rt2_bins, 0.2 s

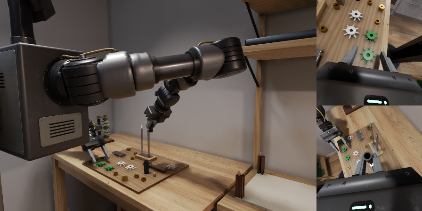R 524 -126 221, 30 64 -71, 91 -42 0, 20. L 413 104 48, -13 -70 -70, -98 18 0, 66. Base. Camera -258 -667 418, 84 53 -11, 53 -84 -2

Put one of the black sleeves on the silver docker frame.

0 154 151 143 128 128 128 228 128 128 128 128 128 128 101 128 128 128
